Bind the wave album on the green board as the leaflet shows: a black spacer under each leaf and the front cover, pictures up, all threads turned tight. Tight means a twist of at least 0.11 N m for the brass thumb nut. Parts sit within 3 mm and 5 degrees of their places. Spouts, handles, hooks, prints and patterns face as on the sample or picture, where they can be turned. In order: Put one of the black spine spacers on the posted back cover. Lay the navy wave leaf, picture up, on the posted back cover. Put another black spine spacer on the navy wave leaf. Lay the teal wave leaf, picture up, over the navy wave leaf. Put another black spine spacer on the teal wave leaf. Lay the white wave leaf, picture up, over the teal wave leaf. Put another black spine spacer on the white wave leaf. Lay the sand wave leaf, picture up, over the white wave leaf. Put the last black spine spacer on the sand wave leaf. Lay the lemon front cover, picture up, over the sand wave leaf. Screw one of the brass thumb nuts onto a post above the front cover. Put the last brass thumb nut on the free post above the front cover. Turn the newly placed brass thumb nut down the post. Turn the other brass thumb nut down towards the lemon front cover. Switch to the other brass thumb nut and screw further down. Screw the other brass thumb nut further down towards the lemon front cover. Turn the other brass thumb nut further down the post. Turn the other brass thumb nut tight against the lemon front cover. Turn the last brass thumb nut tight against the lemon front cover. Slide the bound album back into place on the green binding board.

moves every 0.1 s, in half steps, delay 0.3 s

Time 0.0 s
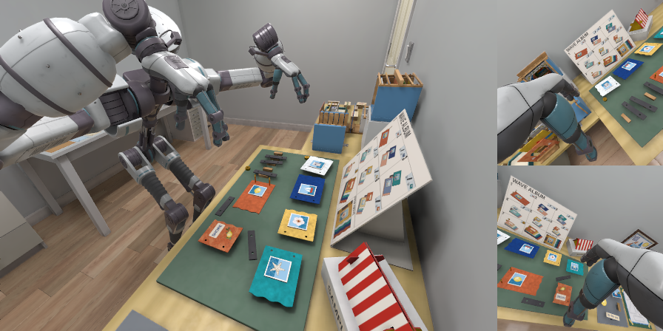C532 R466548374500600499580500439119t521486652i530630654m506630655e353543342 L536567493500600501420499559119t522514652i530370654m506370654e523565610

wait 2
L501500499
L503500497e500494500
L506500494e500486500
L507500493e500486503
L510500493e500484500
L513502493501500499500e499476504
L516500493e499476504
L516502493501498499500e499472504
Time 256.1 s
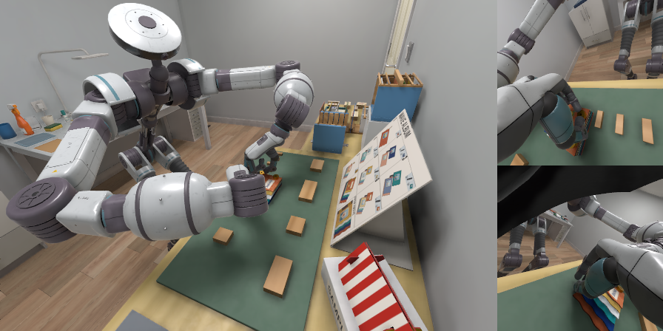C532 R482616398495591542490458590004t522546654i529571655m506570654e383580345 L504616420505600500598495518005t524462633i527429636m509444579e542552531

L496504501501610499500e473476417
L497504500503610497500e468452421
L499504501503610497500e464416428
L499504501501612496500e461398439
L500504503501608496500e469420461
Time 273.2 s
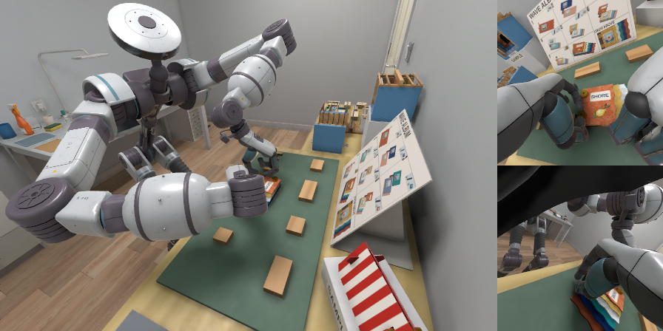C532 R482616398495591542490458590004t521546653i529571655m506570654e383580345 L505616422495600501401494509005t525463633i531430636m509447589e530514512

L503502497499600501500m500500496
L501502499499594501500e509508571
L501502499497582503500m500499497
L501504499497572503500
L500504500500564503500e503504523
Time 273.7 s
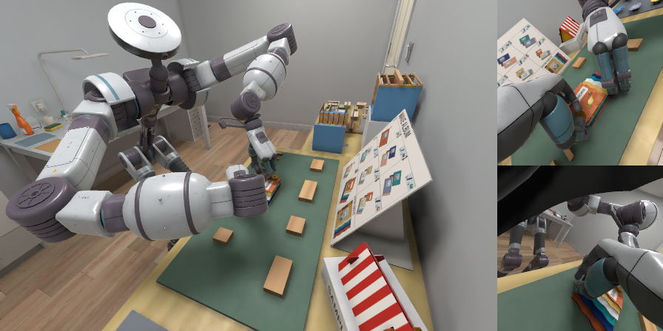C532 R482616398495591542490458590004t521546653i529571655m506570654e383580345 L506616421498600506447494585005t525463634i528430637m509446582e536517536

L501504499500560503500m500498498
L500502497500560503500e514544514
L500502497499560501500e526588520
L501502499500558503500e528614514
L501502499500560503500e523612503
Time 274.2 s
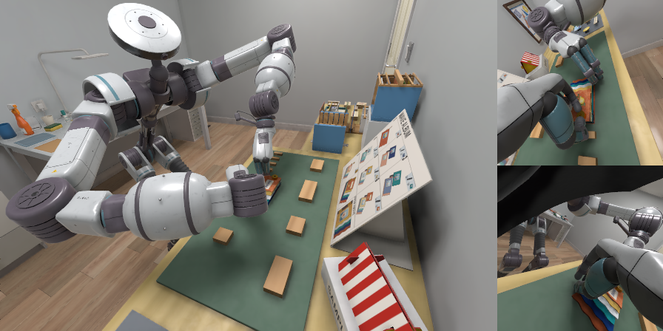C532 R482616398495591542490458590004t521546653i529571655m506570654e383580345 L505616420501600506505494600006t525463634i528430637m509444579e536518544

L499502499500568503500
L497502497500574503500
L497502497501582501500
L497502497501592501500e500546432
L496502499501602501500
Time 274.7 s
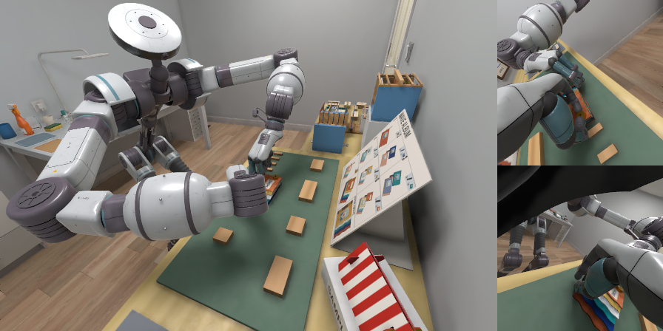C532 R482616398495591542490458590004t521546653i529571655m506570654e383580345 L505616420504600504557495582006t525463634i528430637m509444578e542541545

L494502500501606501500e490528405
L494502500503608500500e484516400
L496502501503610500500e478504397
L497502500503610500500e474484401
L497502500503610500500e473478411
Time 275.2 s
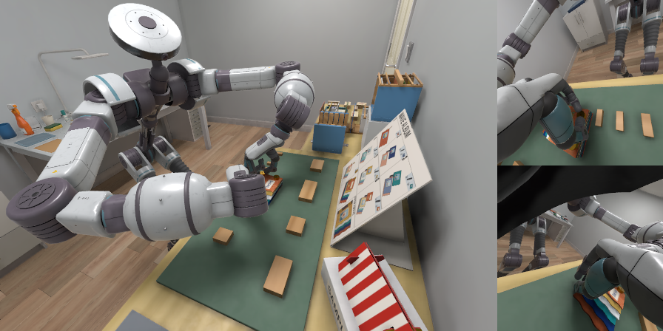C532 R482617398495591542490458590004t521546653i529571655m506570654e383580345 L504616420505600499599495511006t525463634i528430637m509444578e541552529

L497502500503610497500e471476415
L496502501503610497500e467436425
L497502503503610497500e466418435
L499502504503610497500e464408448
L500502503501602499500e472430463
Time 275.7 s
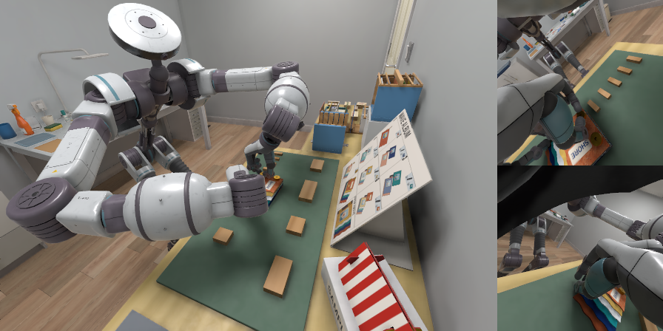C532 R482617398495591542490458590004t521546653i529571655m506570654e383580345 L504616421503600495566494425006t525463634i528430637m509444578e536550507

L501502501501582499500
L500504503501556499500
L500502500501528499500
hold
hold
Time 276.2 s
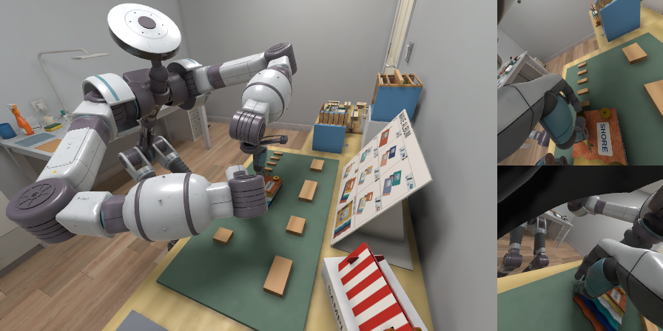C532 R482617398495591542490458590004t521546653i529571655m506570654e383580345 L504616421499600495488494401006t525464634i528430637m509444578e530532496

L499500501t501481492i504520487
L499496501500498500500t500492497i501509495
L500492500500490500500t500501500i501500500e499492501
L501486499500478500500i501499500e499492501
L499484499497464500500t501501500e503492511
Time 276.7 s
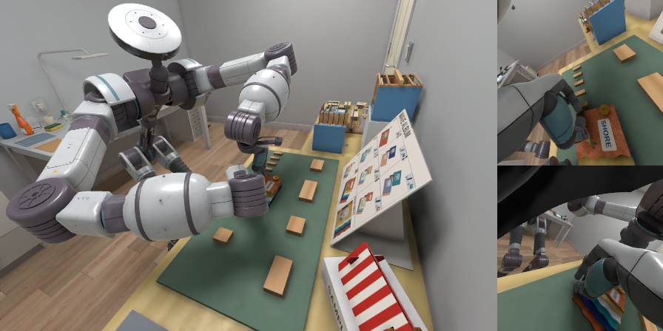C532 R482617398495591542490458590004t521546653i529571655m506570654e383580345 L504616422499600495481495402006t524463634i527430637m509444578e529532496

L499486499492448500500t500502500i499497500m500501502e509500520
L501490499490424499500t500504500i498491499m500502508e513502530
L503494497489404497500t500506500i498489498m500502509e517506537
L504496496490392496500t500508500i499488499m500501509e520504548
L504496493490388496500t500507500i499491499m500500507e522504555
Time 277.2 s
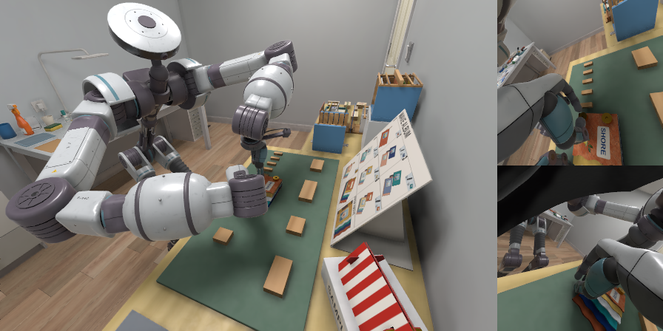C532 R482617398495591542490458590004t521546653i529571655m506570654e383580346 L504613421501600491511491401009t525466634i527428637m509444580e530531498

L507498493491388494500t499503499e520496559
L508498491493390493500t499499500e517488562
L508496491494390494500m500500501e513478561
L508498491496388496500t500497500e510474561
L513496490497388497500e507470561
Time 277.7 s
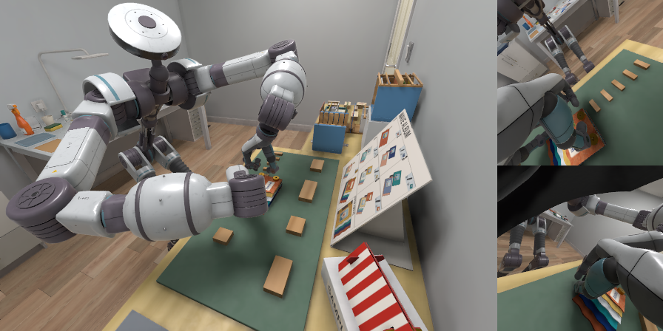C532 R482616398495591542490458590004t521546653i529571655m506570654e383580345 L506612419517598492585481452025t524474633i525413635m509446592e534531509

L514500491499390499500e503466557
L516502493497390500500e496454550
L518500493497390500500e489440545
L514500494497396500500e480428534
L513502496497404500500e470418519
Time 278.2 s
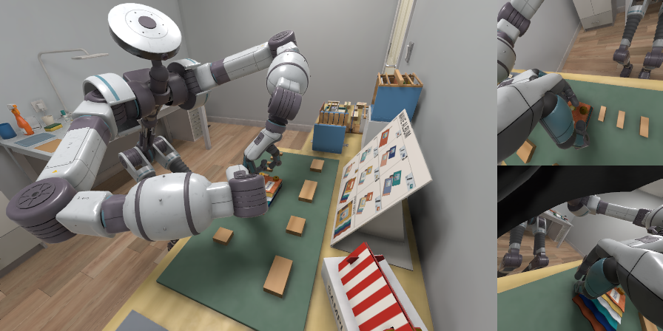C532 R482617398495591542490458590004t521546653i529571655m506570654e383580345 L509611418521597511587476543022t524471633i525413635m509446592e536523523

L513502496497410500500e456404499
L514502497499412499500
L513502499499414499500
L510502499500422497500e419392451
L508500500500430497500e432420455
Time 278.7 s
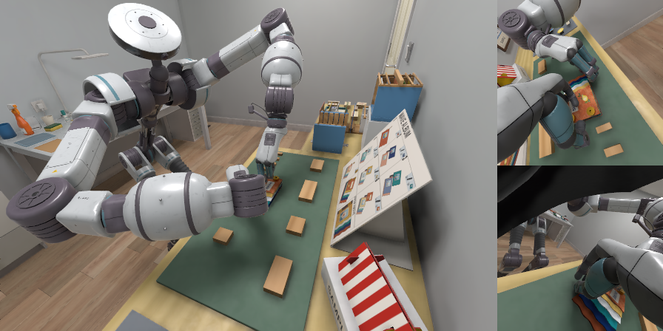C532 R482617398495591542490458590004t521546653i529571655m506570654e383580345 L512611417505597522523477594022t524471633i525413635m509446592e529504528

L510500499500434497500e460456475
L510502501500432497500e484486487
L511500500500428497500e497500492
L508500500500422497500e513518496
L508500500499414496500e533542498
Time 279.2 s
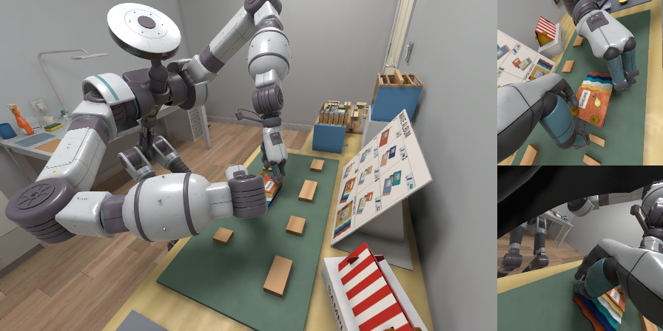C532 R482617398495591542490458590004t521546653i529571655m506570654e383580345 L514611416490597521461477589022t524471633i525413635m509446592e515484519

L507500499497406494500e544564496
L507502499497400492500e551584486
L504504499499394490500e552604470
L503502497500390489500e544610453
L500504500503388489500e518582433
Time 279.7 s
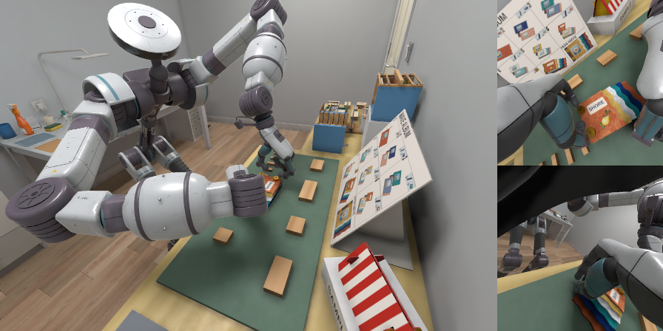C532 R482616398495591542490458590004t521546653i529571655m506570654e383580345 L515611416480598508410479539022t524471633i525413635m509446592e520491519

L497506500506390489500
L494504497508390489500e473518411
L494506497510404490500
L494504497511424491500
L497504500510454496500e483510458
